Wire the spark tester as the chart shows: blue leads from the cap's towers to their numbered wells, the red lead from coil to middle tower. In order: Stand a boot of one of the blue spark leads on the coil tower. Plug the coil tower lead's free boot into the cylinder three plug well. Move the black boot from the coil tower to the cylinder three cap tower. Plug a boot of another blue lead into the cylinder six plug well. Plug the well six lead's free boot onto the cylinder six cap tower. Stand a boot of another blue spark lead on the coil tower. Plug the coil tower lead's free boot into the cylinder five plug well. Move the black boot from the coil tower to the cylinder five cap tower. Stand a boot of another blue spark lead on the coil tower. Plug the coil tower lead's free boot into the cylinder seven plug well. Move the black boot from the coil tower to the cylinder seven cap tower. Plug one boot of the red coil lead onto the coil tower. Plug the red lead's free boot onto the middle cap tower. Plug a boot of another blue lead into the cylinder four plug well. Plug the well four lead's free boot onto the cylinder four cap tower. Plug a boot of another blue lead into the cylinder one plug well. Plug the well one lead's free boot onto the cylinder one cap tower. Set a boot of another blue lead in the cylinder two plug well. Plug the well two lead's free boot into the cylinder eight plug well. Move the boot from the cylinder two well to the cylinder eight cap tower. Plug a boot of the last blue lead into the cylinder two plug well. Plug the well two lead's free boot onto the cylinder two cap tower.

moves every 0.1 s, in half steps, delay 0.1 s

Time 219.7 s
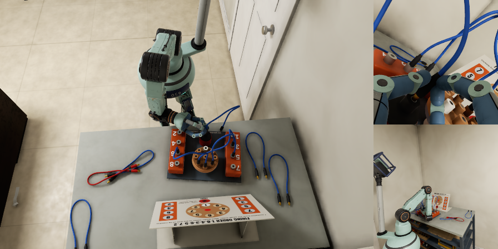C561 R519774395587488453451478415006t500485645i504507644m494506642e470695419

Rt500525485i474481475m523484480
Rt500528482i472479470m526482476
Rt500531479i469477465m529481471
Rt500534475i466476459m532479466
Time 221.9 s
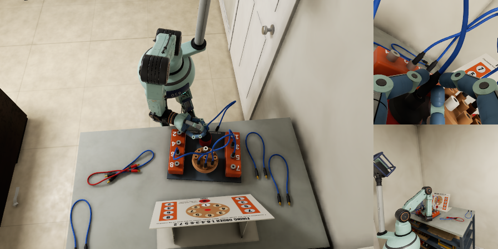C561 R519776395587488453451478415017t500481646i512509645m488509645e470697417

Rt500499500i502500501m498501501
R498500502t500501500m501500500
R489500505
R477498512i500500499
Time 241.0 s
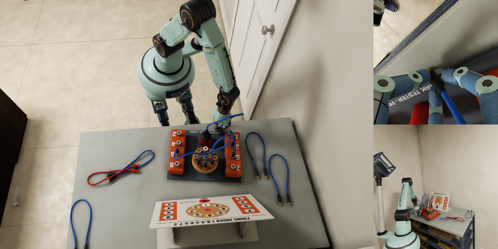C561 R536798412491599492542497409013t500485645i513508644m489506645e508666455

Rt500531477i464479464m536480463
Ri465479465
hold
hold
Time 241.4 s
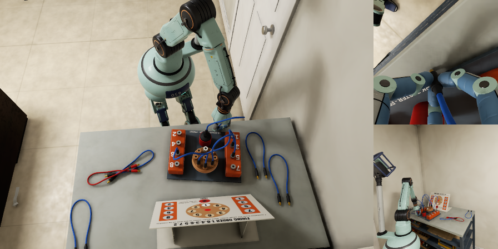C561 R536798412491599492542497409007t500488643i510506643m490505643e508666455

R502484500500504502500
R502466498498512500500
R507446495496528500500
R511432491496542500500
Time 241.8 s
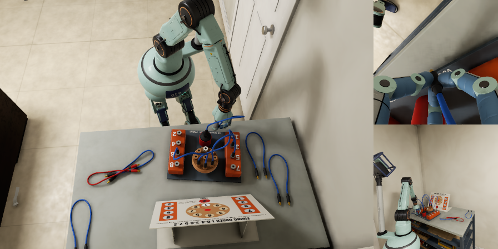C561 R537793412490599492536496407007t500488643i510506643m490505643e507664457

R526424484494550497500
R541422476492558497500
R558430466492562497500
R571444457492560497500
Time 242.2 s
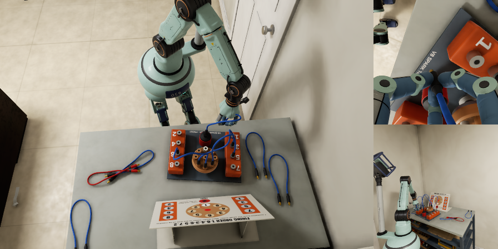C561 R544776407489599491496491400007t500488643i510506643m490505643e504661463

R578464447492560497500
R581478438492560497500
R575488429490560497500
R566494424490560495500
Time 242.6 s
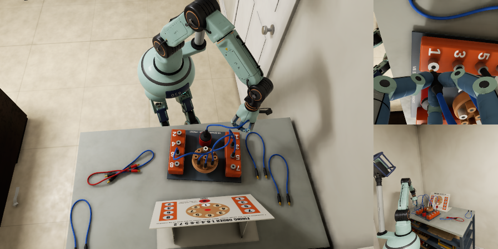C561 R561768395487599492453486413007t500488643i510506643m490505643e512667457

R545496414490560495500m537481464
R522498404488560497500
R498502397488560497500
R482504400488558495500
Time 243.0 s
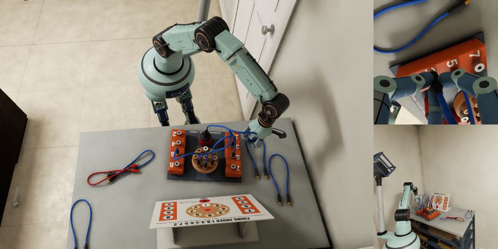C561 R569768376485598491419483445007t500488643i510506643m490505643e522681445

R466508412488554495500
R453514431490548497500
R444518456492538499500
R446518481494528499500
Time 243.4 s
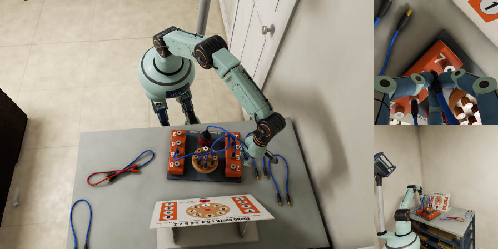C561 R560770358484598491403483482007t500488643i510506643m490505643e521692434

R452516495496520498500
R462512500496514498500
R480506502
R494502501
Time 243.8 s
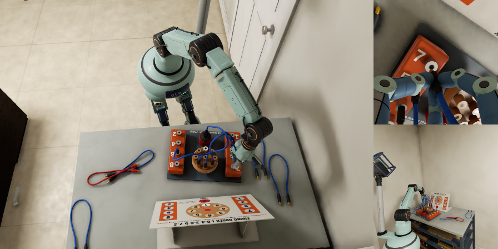C561 R551773357484598490401484496007t500488643i510506643m490505643e516689434

hold
R500500500
hold
hold
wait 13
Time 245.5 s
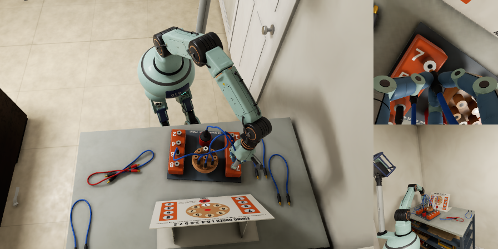C561 R550774357484598490401484496007t500488643i510506643m490505643e516688434

hold
Rt499530477m537482464
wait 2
R502514498501500506500
R504524496503500508500
R502522498503500506500
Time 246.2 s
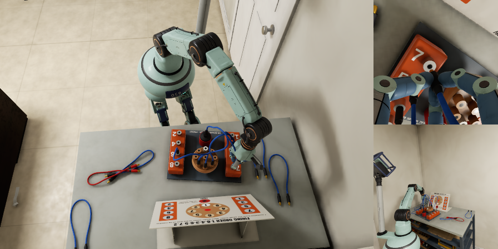C561 R550775357482598490402482496007t500488643i510506643m491505643e517689433

R498512502
R496506504
R498506504
R500508500
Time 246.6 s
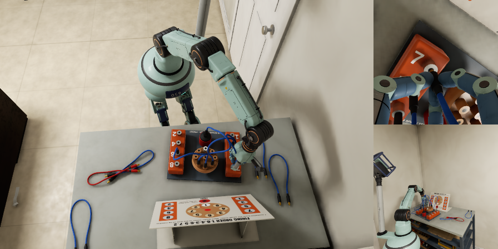C561 R550778357480598491402479496007t500488643i510506643m491505643e518692432

R500508498
R500508498
R500508500t499530477i465478465
hold
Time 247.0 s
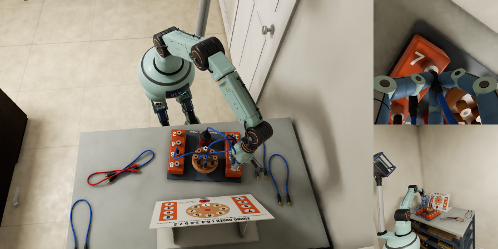C561 R550779357480598491402479496007t500488643i510506643m491505643e518692432

hold
hold
R500508500t499530477
R500514500t499530477
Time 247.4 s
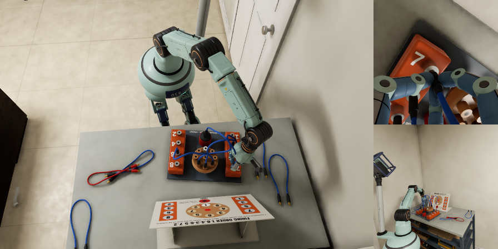C561 R550780357480598491402479496007t500488643i510506643m491505643e518692432

R500516500t499530477
R500518500t499530477
R500520500t499530478
R500524498t499530478
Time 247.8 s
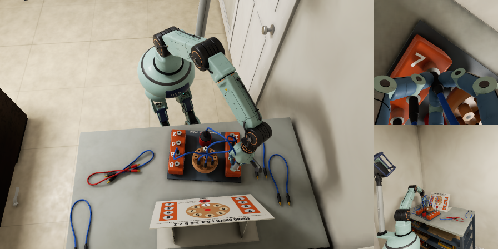C561 R550781357480598491402479496007t500489643i510506643m491506643e518693432

R500524498t499529478
R500526498i464478464m535479464
R500528498
R500526498
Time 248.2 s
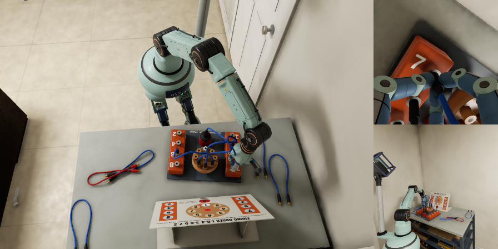C561 R550782357480597490402479496007t500489643i510507643m491506642e519693431

hold
R500526498
R500524498
R500516498
R500508500t500522485i471482475m529482475
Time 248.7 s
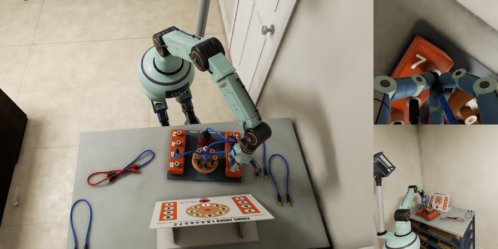C561 R550782357480597490402479496007t500489642i510507643m491506643e519693432

R500506500t500508496i488493494m512493494
Rt500499500i500501500m500501500
Rt500498500i501501500m499501500
hold
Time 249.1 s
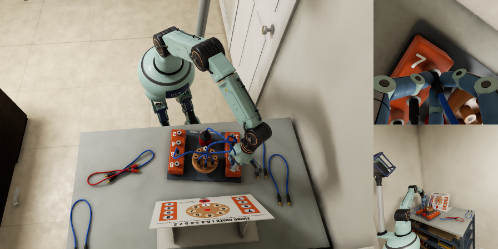C561 R550782358480597491402479496011t500487643i512508644m489507643e518693432

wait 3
Rt500501499m501499499
Ri499499499
Ri498499499
Rm502499499
Ri498498499
Rt500495501i503501501m496502501
Rt500491503i506502502m492504502
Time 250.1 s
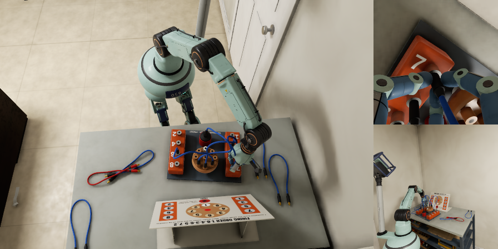C561 R550783358480597491402479496012t500487642i512509643m489508643e518693432

Rt500490503i509503503m490505503
Ri507503502m493503502
Rt500497501
Ri502501501m499501501
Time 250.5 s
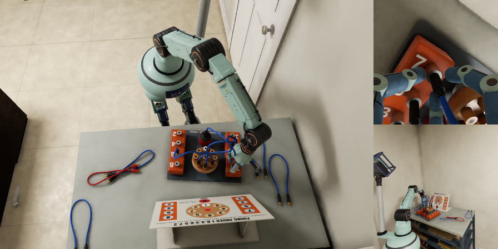C561 R550783358480597491402479496028t500478645i519511645m481511645e518693432

Rt500499501
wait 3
R500498500
R504490500
R512480503
R529472511
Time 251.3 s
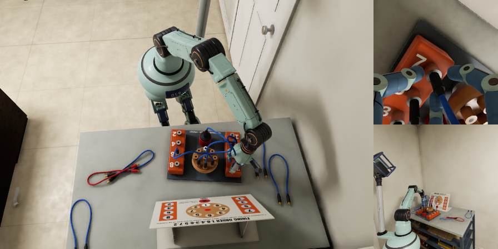C561 R551782358480597491402479496034t500475647i522512647m479513647e519693432

R546468521
R564468528m499500500
R577468538m498498500
R577468552502492500500m495494500
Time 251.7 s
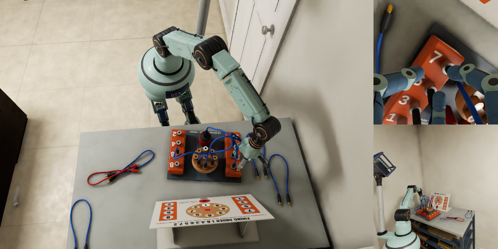C561 R559776361480598491402479495034t500475647i522512647m482517646e522693434

R564472563502480498500m497495500
R539476574504466496500m500499500
R518480584507454495500
R509482591509446493500
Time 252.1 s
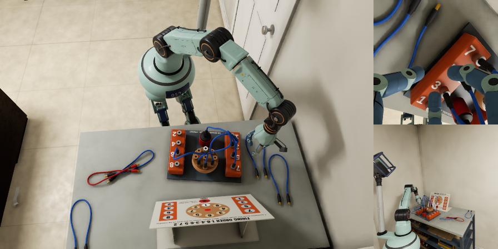C561 R573770374482598490404481480034t500475647i522512647m478511646e526687442

R505484591509442493500
R503484591507442493500
R499484590507442493500
R486484581509442491500
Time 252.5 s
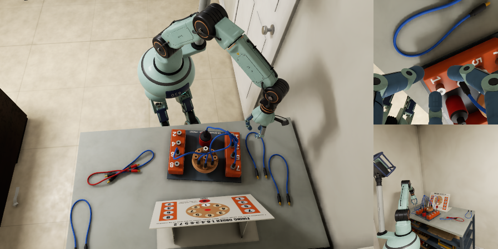C561 R575766394492599489420487441034t500475647i522512647m479512646e519672455

R467486569507442491500
R444490557505442488500
R425492547503444488500
R416492540501444490500
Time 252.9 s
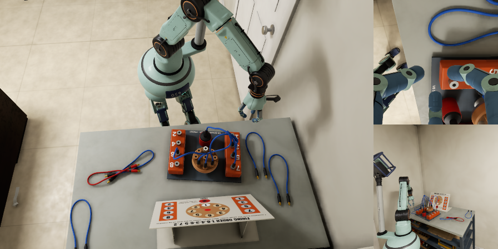C561 R568763410504600492453495412034t500475647i522512647m479512646e507661465

R412492536499442490500
R409494529497442492500
R408496519493444491500
R401498500491446493500
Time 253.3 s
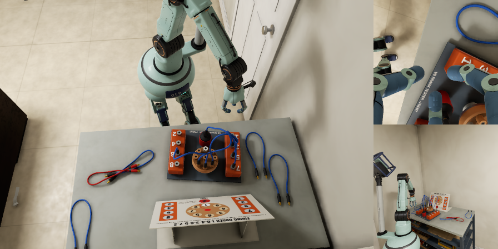C561 R552762418515599494488496401034t500475647i522512647m479512646e492653476

R396500480486448495500
R393502465480448498500
R393502459476450502500
R416502454471458509500
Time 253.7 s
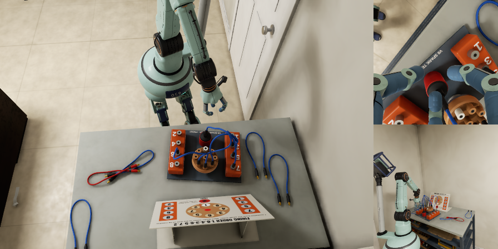C561 R527762415524597491532484406034t500475647i522512647m479512646e484650484

R445502450469466513500
R480502454475478512500
R506502460483490508500
R511502475491496505500
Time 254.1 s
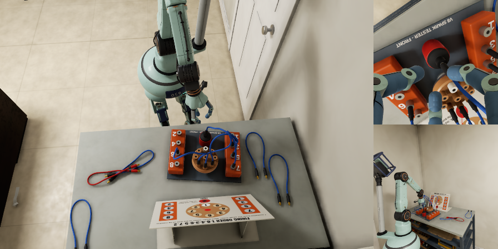C561 R515762405522595478555469422034t500475647i522512647m479512646e483650485

R505500490
hold
hold
R509512489500500502500
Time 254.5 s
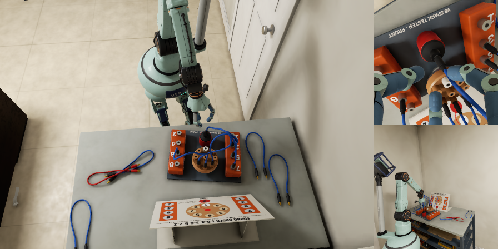C561 R516762402520595475557468424034t500475647i522512647m479512646e483650483

R518524480
R520534476502500502500
R518540478
R512538483
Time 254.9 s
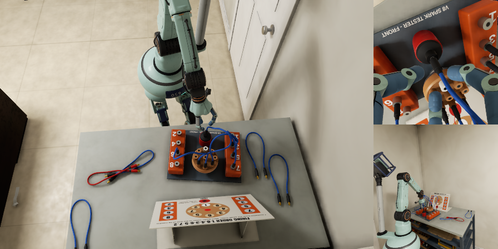C561 R519767398519595475557469424034t500475647i522512647m479512646e486652477

R507534491
R505526494
R502518496
R502510498
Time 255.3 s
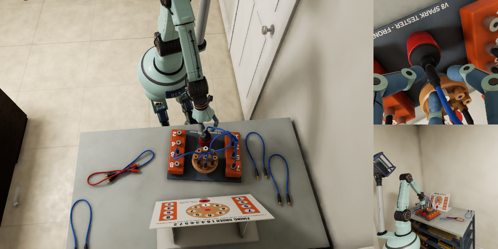C561 R521774395519595475557469424034t500475647i522512647m479512646e488654469

hold
hold
Rt500506500i495497500m505498500
Rt500512500i489494500m510495500
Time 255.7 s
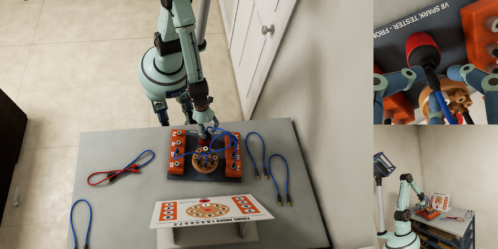C561 R521775395519595475557469424033t500475647i522512647m479512646e489655468

Rt500505500i496498500m504498500
Rt500511495i486492493m514492493
Rt500522486i472484479m528484479
Rt500533476i463478463m537479464
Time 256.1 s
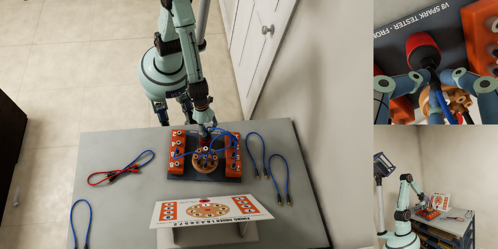C561 R521775395519595475557469424011t500485645i511506644m489507644e489655468

Rt500534475i464479463m537479462
Rt500531478i466481467m535480466
Ri466480466
Rt500532476i465479463m536479462
hold
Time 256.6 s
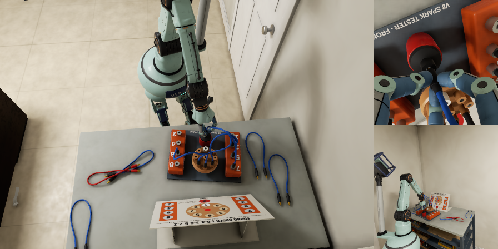C561 R521776395518595475557469424008t500487644i509505643m490506643e489655468

R500496498
R500486498
R500478498
R500474498
R500476500t500529479i466480467m534479466
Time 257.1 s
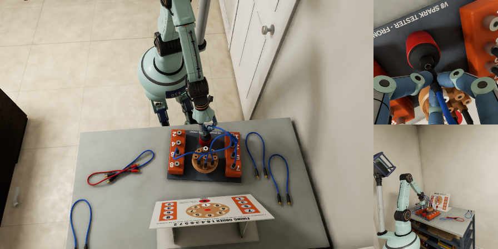C561 R521773395518595475557469424007t500487644i509505643m490506643e488654470

R500476500t500525484i471483474m529482474
R500480500t500522486i474485478m526483478
R500490500
hold
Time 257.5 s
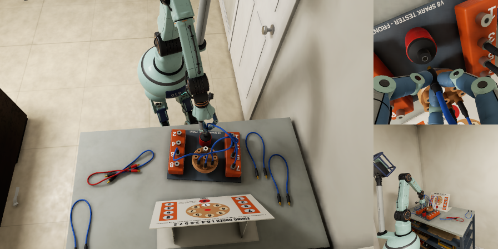C561 R521768395519595475557469424008t500487644i509505643m490506643e487653473

hold
R500488500500502500500
R496474498
R485468486500506500500
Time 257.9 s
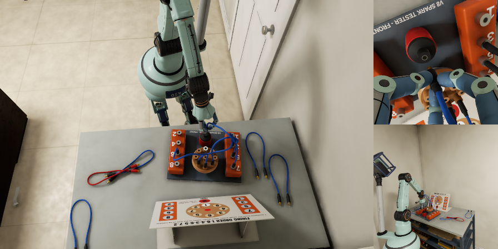C561 R521767395518595475557469424008t500487644i509505643m490506643e487653474

R473472471502512500500
R457488451504518500500
R446504438504520500500
R450514433502518500500
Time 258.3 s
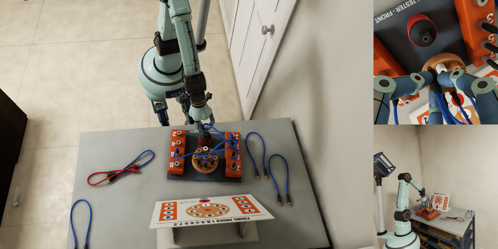C561 R517761390517595475552470420008t500487644i509505643m490506643e486653473

R464516434502514500500t500524485i472483476m528483476
R484512438500510500500
R502508442500508500500t500523486i474485478m526484478
R507506450500506500500
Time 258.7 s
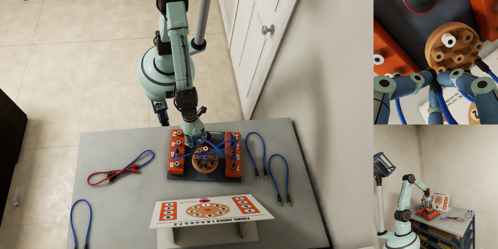C561 R507765375514596476541472413008t500487644i509505643m490506643e487657461

R508506463500504500500
R504502480
hold
R500498500
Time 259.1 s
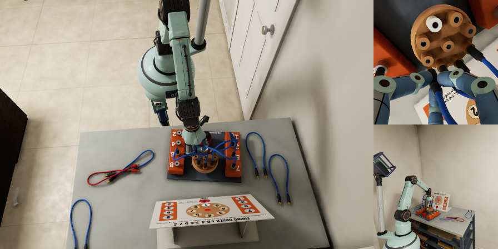C561 R509766366513596476538473412008t500487644i509505643m490506643e488661455

hold
hold
R504514502502500500500
R506526505
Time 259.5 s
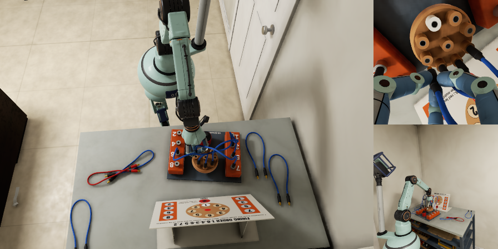C561 R509766366513596476538472412008t500487644i509505643m490506643e488661455

R502522500502500500500
R498512496
R498506496
R498506496
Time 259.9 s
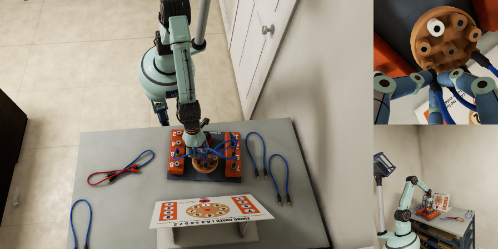C561 R509770366513597477538474411008t500487644i509505643m490506643e488662452

R498506498
R500506500
R500506502m526483478
R500506500
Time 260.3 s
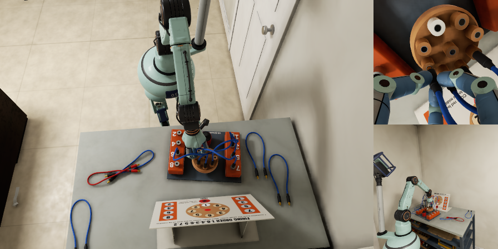C561 R509771366513596477538474411008t500487644i509505643m490506643e489663451

hold
R502504500t500526482i470483473m529481473
Rt500530479i467481469m532479469
Rt500532475i465480463m535478463
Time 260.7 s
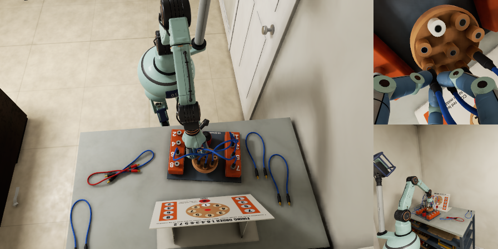C561 R509772366513596477538474411008t500487644i509505643m490506643e489663451

Rm535478464
Rt500532476
R500504500
R500508500
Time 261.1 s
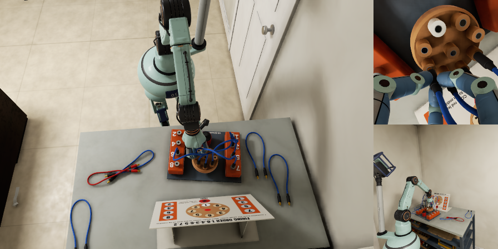C561 R509772366513596477538474411007t500487644i509505643m490506643e489663451

R500514500
R500518500
R500518500
R500522500
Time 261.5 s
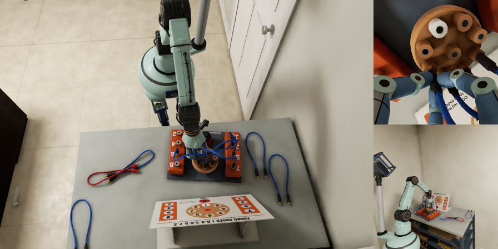C561 R509773366513596477538473412007t500487644i509505643m490506643e489663450

R502526500
R502528500
R502528500i465479464m536479464
hold
